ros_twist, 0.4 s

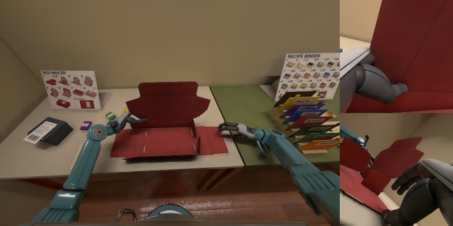R 478 -278 33, 25 76 -60, 18 58 80, 42, tips 14 19 124, 21 76 126, 4 77 125. L 527 127 87, 15 -88 -45, -99 -14 -6, 0, tips 18 -41 123, 21 -52 126, 4 -53 125. Base. Head 0 48. Camera 137 -1 566, 67 0 -74, 0 -100 0

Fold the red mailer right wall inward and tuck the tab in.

right_twist: {linear: {x: -0.002, y: 0.007, z: 0.003}, angular: {x: 0.00, y: 0.00, z: 0.00}}
right_gripper: {position: 0.050}
right_thumb: {thumb_x: 0.003, thumb_y: -0.008, thumb_z: 0.002}
right_index: {index_x: 0.000, index_y: 0.000, index_z: 0.000}
right_middle: {middle_x: 0.000, middle_y: 0.000, middle_z: 0.000}
left_twist: {linear: {x: 0.000, y: 0.000, z: 0.000}, angular: {x: 0.00, y: 0.00, z: 0.00}}
left_gripper: {position: 0.000}
left_thumb: {thumb_x: 0.000, thumb_y: 0.000, thumb_z: 0.000}
left_index: {index_x: 0.000, index_y: 0.000, index_z: 0.000}
left_middle: {middle_x: 0.000, middle_y: 0.000, middle_z: 0.000}
cmd_vel: {linear: {x: 0.000, y: 0.000}, angular: {z: 0.000}}
head: {pan: 0.00, tilt: 0.00}
